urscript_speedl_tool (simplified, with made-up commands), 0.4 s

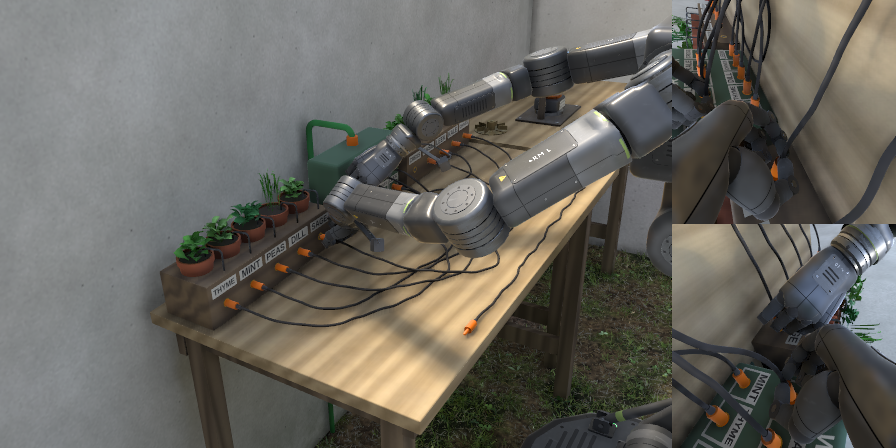R 13 624 1407, -52 74 43, -56 9 -83, 0, tips 18 36 106, 19 56 107, 7 44 73, -10 40 66, -21 39 59. L -51 692 1311, -57 75 34, -59 -9 -81, 0, tips 19 -37 105, 21 -53 107, 7 -44 71, -10 -40 63, -21 -39 57. Base. Camera 1524, -3 44 90, 100 6 0

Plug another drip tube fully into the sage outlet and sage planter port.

right: speedl(in_tool([-0.024, -0.011, 0.015, 0.00, -0.01, 0.00]), a=5)
right: rq_move(254)
right: set_thumb([0.002, 0.013, -0.007])
right: set_index([0.002, -0.010, -0.008])
right: set_middle([0.000, 0.000, -0.010])
right: set_ring([0.000, 0.000, -0.009])
right: set_little([0.001, 0.000, -0.007])
left: speedl(in_tool([-0.028, 0.001, 0.012, 0.00, -0.01, 0.00]), a=5)
left: rq_move(255)
left: set_thumb([0.000, 0.000, 0.000])
left: set_index([0.000, 0.000, 0.000])
left: set_middle([0.000, 0.000, -0.007])
left: set_ring([0.000, 0.000, -0.008])
left: set_little([0.000, 0.000, -0.006])
set_base([-0.001, 0.000, 0.002])
